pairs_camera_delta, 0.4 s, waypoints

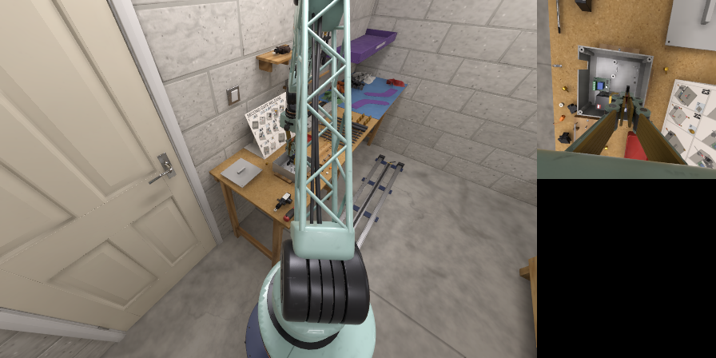R 131 -162 1139, 1 68 74, -77 -46 44, 4. Base. Head -51 47. Camera 1652, 0 -68 -73

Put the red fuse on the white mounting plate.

position x=-8 y=+32 z=+28 rotation rx=-0.6 ry=-0.7 rz=+0.6 grip=-4 | base forward=+0 left=+0 turn_left=+0.0
